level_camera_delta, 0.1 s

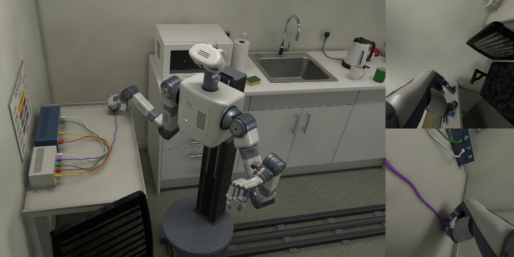R -394 1287 1990, -8 86 51, -99 0 -16, 2, tips 15 33 124, 16 57 126, 6 43 72, -10 40 64, -21 40 58. L 245 1027 972, -23 78 -57, 91 39 16, 15, tips 15 -26 124, 15 -69 125, 6 -44 74, -10 -41 66, -22 -39 59. Base. Camera 1303, 5 57 82, 100 -8 0

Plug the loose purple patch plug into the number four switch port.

R500500500500500500498t503525490i505476489m500500497r500500497l501500498 L500500500t500500500i500500500m500500500r500500500l501500500 B500500500
